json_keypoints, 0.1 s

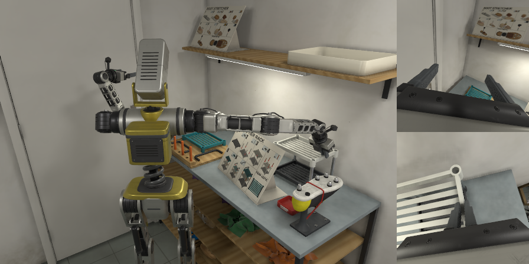R 167 -841 201, 31 -40 -86, -81 -58 -2, 10. L 491 221 575, 90 -43 -7, -43 -90 -7, 110. Base. Camera -1224 -275 914, 92 5 -38, 4 -100 -3
{"right": {"points": [129.9, -792.8, 304.5, 178.9, -832.0, 201.1, 154.8, -849.1, 200.5]}, "left": {"points": [382.5, 271.9, 583.1, 462.5, 162.1, 570.1, 518.8, 279.0, 579.3]}, "base": [0.0, 0.0, 0.000]}

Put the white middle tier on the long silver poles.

{"right": {"points": [129.8, -792.6, 304.3, 189.1, -824.4, 201.2, 144.5, -856.2, 199.9]}, "left": {"points": [382.6, 271.8, 583.2, 462.6, 162.0, 570.1, 518.8, 278.8, 579.4]}}
